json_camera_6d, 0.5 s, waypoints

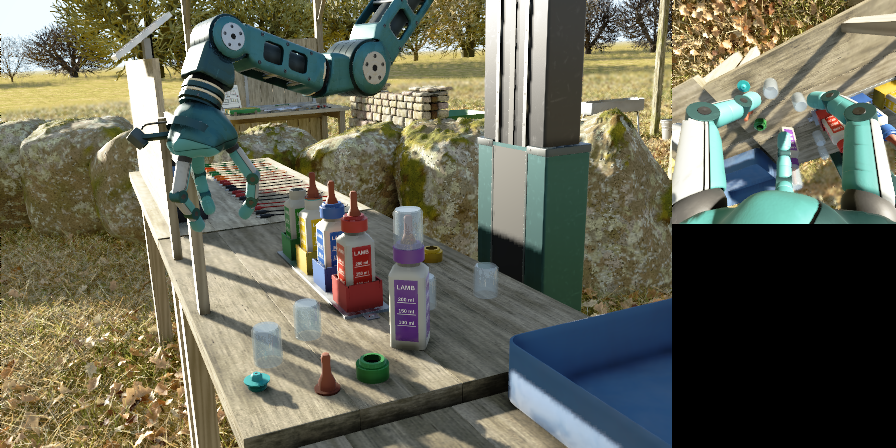R -174 -18 927, 12 92 37, 52 -37 77, 62, tips 0 -40 152, 34 20 153, -34 20 153. Base. Camera 1250, -5 -96 -26
{"arm": {"position": [-0.174, -0.018, 0.927], "rotation": [-0.844, -0.102, 0.527, 0.524, -0.373, 0.766], "gripper": 0.062, "thumb": [0.000, -0.040, 0.152], "index": [0.034, 0.020, 0.153], "middle": [-0.034, 0.020, 0.153]}, "base": [0.000, 0.000, 0.000]}

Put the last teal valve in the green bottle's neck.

{"arm": {"position": [-0.168, 0.094, 0.956], "rotation": [-0.844, -0.102, 0.527, 0.524, -0.372, 0.766], "gripper": 0.061, "thumb": [0.000, -0.040, 0.152], "index": [0.034, 0.019, 0.152], "middle": [-0.034, 0.019, 0.153]}, "base": [0.000, 0.000, 0.000]}
